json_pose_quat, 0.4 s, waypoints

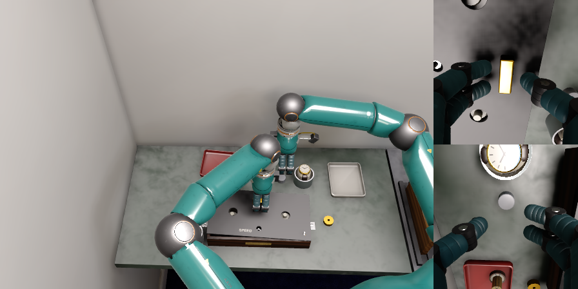R 580 -77 894, -1 0 -100, -88 48 1, 35, tips 0 -27 146, 12 26 146, -12 25 146. L 510 43 886, 2 1 -100, 86 -50 2, 28, tips 0 23 145, 12 -22 147, -12 -22 147. Base. Camera -27 391 1963, 56 -24 -79, -45 -89 -4
{"right": {"position": [0.580, -0.077, 0.894], "rotation": [0.003, 0.508, -0.861, -0.002], "gripper": 0.035, "thumb": [0.000, -0.027, 0.146], "index": [0.012, 0.026, 0.146], "middle": [-0.012, 0.025, 0.146]}, "left": {"position": [0.510, 0.043, 0.886], "rotation": [0.003, 0.866, 0.499, 0.011], "gripper": 0.028, "thumb": [0.000, 0.023, 0.145], "index": [0.012, -0.022, 0.147], "middle": [-0.012, -0.022, 0.147]}, "base": [0.000, 0.000, 0.000]}

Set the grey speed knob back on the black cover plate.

{"right": {"thumb": [0.000, -0.027, 0.145], "middle": [-0.012, 0.026, 0.146]}, "left": {"position": [0.510, 0.043, 0.877], "rotation": [0.001, 0.871, 0.491, 0.025], "middle": [-0.012, -0.023, 0.147]}}
